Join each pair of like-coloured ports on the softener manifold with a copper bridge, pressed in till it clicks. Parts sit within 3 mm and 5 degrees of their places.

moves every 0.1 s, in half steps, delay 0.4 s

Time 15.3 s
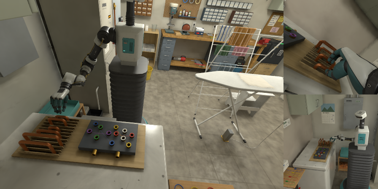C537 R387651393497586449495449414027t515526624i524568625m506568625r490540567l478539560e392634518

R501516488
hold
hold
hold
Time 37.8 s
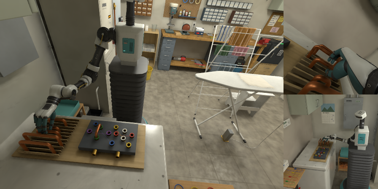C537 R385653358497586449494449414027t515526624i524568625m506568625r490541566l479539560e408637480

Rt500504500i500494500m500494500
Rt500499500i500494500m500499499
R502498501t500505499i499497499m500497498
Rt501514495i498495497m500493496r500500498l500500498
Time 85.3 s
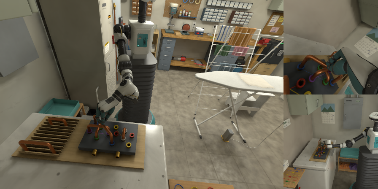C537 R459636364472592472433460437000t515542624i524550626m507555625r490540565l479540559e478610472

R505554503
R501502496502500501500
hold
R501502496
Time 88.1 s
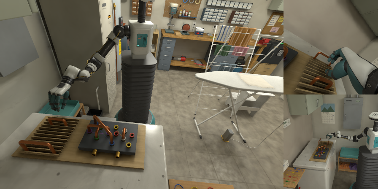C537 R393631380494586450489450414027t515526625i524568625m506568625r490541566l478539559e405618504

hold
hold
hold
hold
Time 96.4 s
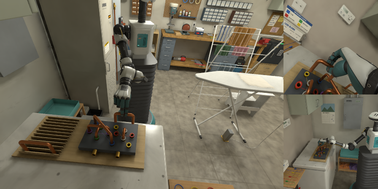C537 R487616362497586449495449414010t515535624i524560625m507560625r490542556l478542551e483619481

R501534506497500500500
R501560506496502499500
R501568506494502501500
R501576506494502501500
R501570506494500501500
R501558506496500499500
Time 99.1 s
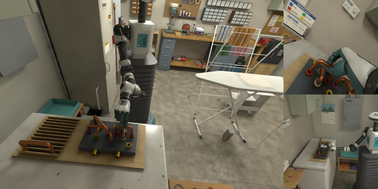C537 R487641363497585447495447416010t515535624i524560625m507560625r490542556l478542551e480627487

R502506501
R502504501
R500500503
hold
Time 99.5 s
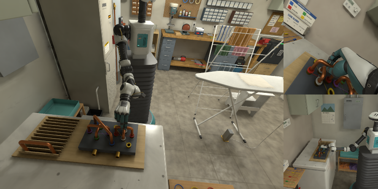C537 R487643363497585447495447416010t515535624i524560625m507560625r490542556l478542551e479627487

hold
Rt502511497i499494498m499494498
Rt500499500i500499500m500499500
Rt500498500i500502500m500502500
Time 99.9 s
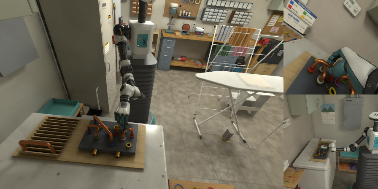C537 R487645363497585447495447416010t515535624i524560625m507560625r490542556l478542551e479627487

Rt500496500i500504500m500504500
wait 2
Rr500498503l500499501
Rt500499500
R501492506l500499501
R502482511r500500502l500500501
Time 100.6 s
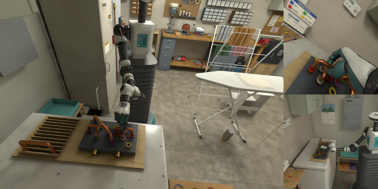C537 R487645363497585447495447416018t515531625i524564626m506564626r490542556l478542551e479627487

R504476512506500499500r500500503l500500502
R503476507517500500500r500500503l501499505
R502478501524500500500r500500504l501500504
R501482498524500500500r500501503l500500503
R502488501520500500500r500500503l500500502
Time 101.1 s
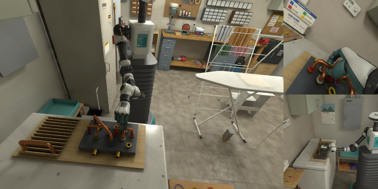C537 R487644363497585447495447416019t515530625i524564626m506564626r490540559l478541552e479627488

R502492501
Rr500500502
Rl500500501
hold
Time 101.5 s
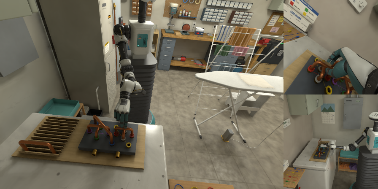C537 R487641364498592460495460409019t515530625i524564626m506564626r490541564l478540557e481622483

Rt500506500i500494500m500494500l501499502
R500500500l501499501
R500504500i500494500m500494500
R501506498t500505500i500494500m500494500
R501506498t500505500i500494500m500494500
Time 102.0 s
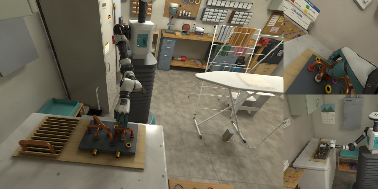C537 R487640364498593463494463407019t515530625i524564626m506564626r490541566l478540558e481622482

R500506500t500505500i500493500m500494500
R500508503t500505499m500499499
R500514503t501507497i499496498m500496497r500500499
R500518503l500500499
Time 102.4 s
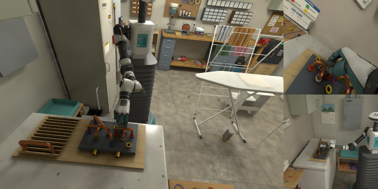C537 R487642364498593463495463407004t515537625i524556626m506556626r490541566l479539560e481622482

R500522503r500500498l500500498
R501526506
R501530506t500504499
R502534504m499495499
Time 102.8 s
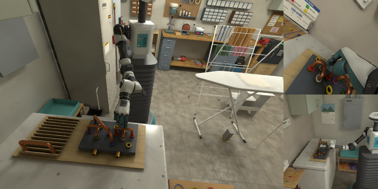C537 R487642363498592461495461408000t515542624i524552626m507555625r490541566l479539559e480622482

R502538504
R502542504
R500546503
R499550504
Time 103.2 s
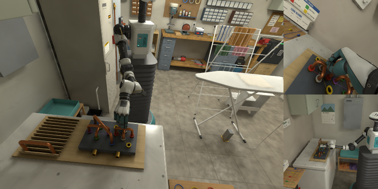C537 R487642363498592460494460408000t515542623i524553625m507555625r491541564l479539558e480622482

R500554503
R500558503
R502502494502500501500
hold
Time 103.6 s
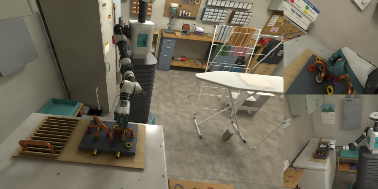C537 R487643363498591459495459409000t515542623i524553625m506555625r491541564l479539558e480622482

hold
R500506500501500498500r499500499
hold
hold
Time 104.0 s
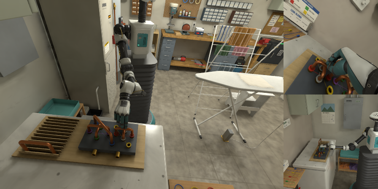C537 R487643363497591459495459409000t515543623i524553625m506556625r491540564l479539558e480622482

R501484498m500499499
R497462500t501499499i500505500m500504500r500500501
R482434502t501489501i502512501m501512501r500500502l500500501
R459428510t500484501i501516501m500515501l500500502
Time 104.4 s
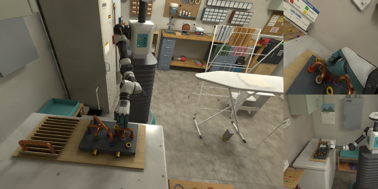C537 R487642363498591459494459409000t514541624i524550625m506552624r490540564l479539558e480622482

R430446516497502500500i500513501m500512501r500500502
R406476521497504500500
R393496519499506502500
R391498518
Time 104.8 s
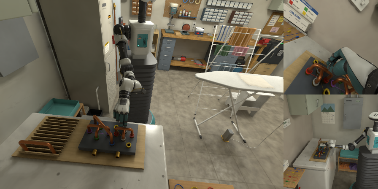C537 R486637362498591460494459409001t515539623i524555625m506556624r490540564l479539558e480621481

R391498518499504502500
R392500521497504500500
R393498519497506500500
R393496519
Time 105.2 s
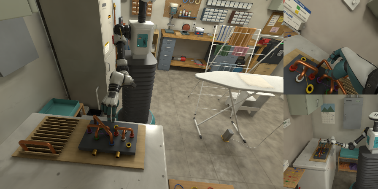C537 R469630365497591458492458410026t515526624i524568626m506567625r490540566l478539559e470625482

R393496519500504500500
R392498521497504500500
R392498521497506500500
R393498519
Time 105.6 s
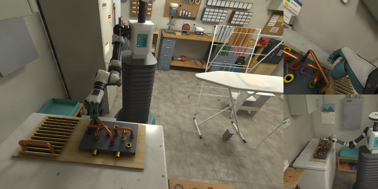C537 R447631369495590457490457410027t515526624i524568626m506568625r490540566l478539559e453628485

R391496518499504502500
R393498519499504502500
R392498521497506500500
R392496521
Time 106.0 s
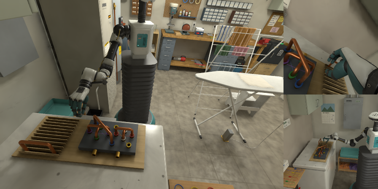C537 R426631372494590456487456411027t515526624i524568626m506568625r490540566l478539559e436627489

R392498521498506499500
R391496518
R393498519499506502500
R393496519
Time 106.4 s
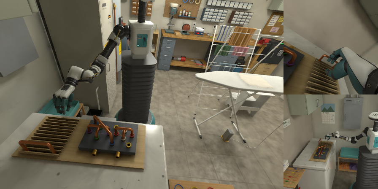C537 R404631375492589456485455412027t515526624i524568626m506568625r490540566l478539559e419623494

R397498520499504502500
R404496518497504500500
R425496515497504500500
R447496512
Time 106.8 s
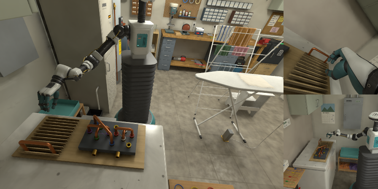C537 R383631378491589455482454413027t515526624i524568626m506568625r490540566l478539560e407615499

R475496507
hold
R503496502
hold
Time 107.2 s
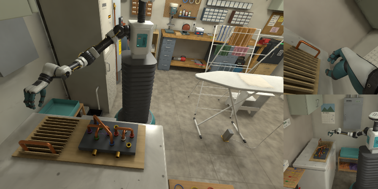C537 R364632382490588454480453414027t515526624i524568626m506568625r490540566l478539560e400609500

hold
hold
hold
R505496503
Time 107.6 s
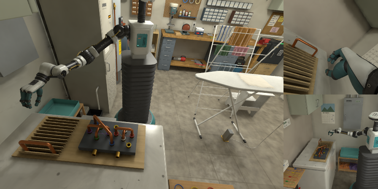C537 R360632382490588454480453414027t515526624i524568626m506568625r490540566l478539560e400607500

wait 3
B503498504
B512492516
B524484531
B534477543
B538475548
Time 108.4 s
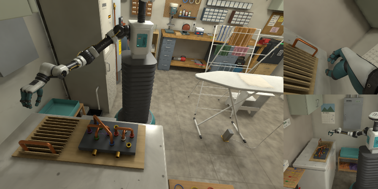C537 R360632382489588454480453414027t515526624i524568626m506568625r490540566l478539560e400608500

B535477544
B524484531
B511493515
hold
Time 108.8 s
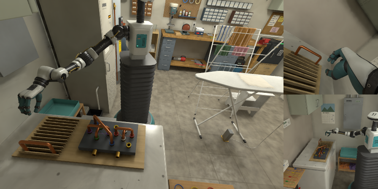C537 R370631364493588453486453413027t515526624i524568626m506568625r490540566l478539559e401608482

hold
hold
hold
hold
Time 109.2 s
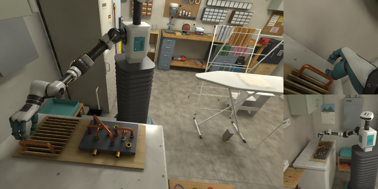C537 R384633336498589454495454411027t515526624i524568626m506568625r490540566l478539560e402607462

hold
hold
hold
hold
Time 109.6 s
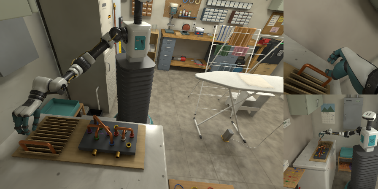C537 R384631340497588453495453412027t515526624i524568626m506568625r490540566l478539560e403608462

hold
R504514505
R505532506
R505542506
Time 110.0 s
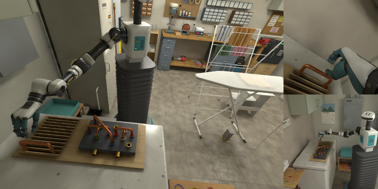C537 R384632339497588453495453412027t515526624i524568626m506568625r490540566l478539560e403608462

R504532508500502500500
R504518508
hold
hold
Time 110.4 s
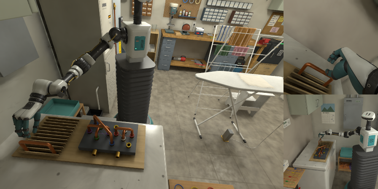C537 R384635340497588453495453412027t515526624i524568626m506568625r490540566l478539560e403609462

hold
hold
R501512496499500502500
R501528488499498502500
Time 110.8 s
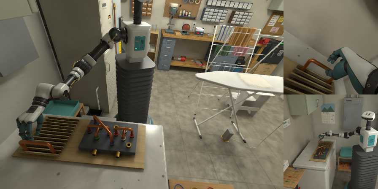C537 R384640341497588453494453412027t515526624i524568626m506568625r490540566l478539560e404611463

R503536485
R504528488
R503514495
R503502500
hold
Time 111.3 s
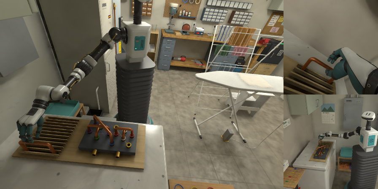C537 R384644339497588453495453412027t515526624i524568626m506568625r490540566l478539560e407611461

hold
hold
hold
Rt500506500i500494500m500495500
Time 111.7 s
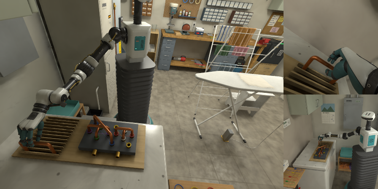C537 R384647337497588453495453412027t515526624i524568626m506568625r490540566l478539560e411611458

hold
Ri500494500m500495500
Rt500504500i500493500m500494500
Rt500504500i500494500m500495500
Rt500504500i500493500m500494500
Rt500504499i499496499m500498499
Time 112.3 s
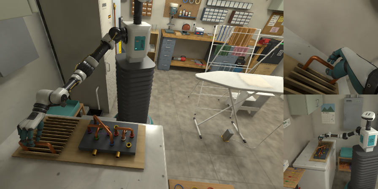C537 R384647337497588453495453412017t515531624i524563626m506563626r490540566l478539560e411611458

Rt501513496i498493497m500495497r500500498l501500498
Rt502521492i497489495m500491495r500500497
Rt503524491i498488495m499490495l501501497
R502492504i498487495m499489495r500500497
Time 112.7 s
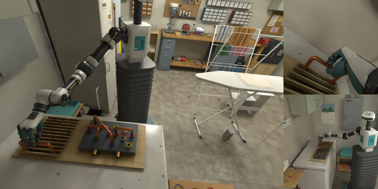C537 R384647337497588453495453412012t515532625i524559627m506559626r490540566l478539560e411611458

R502478504r500500497l501500497
R501460506i497487495l500500498
R501432506t503523491r500500497l500500498
R501412506l500500498
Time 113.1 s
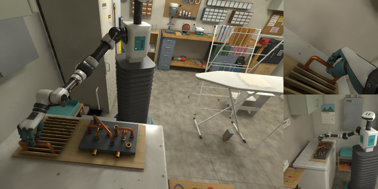C537 R384647337497588453495453412010t515534624i524558626m506559625r490540563l479539557e411611458

R502392504
R504384505r500501497l500501498
R507380505
R515386506500502500500
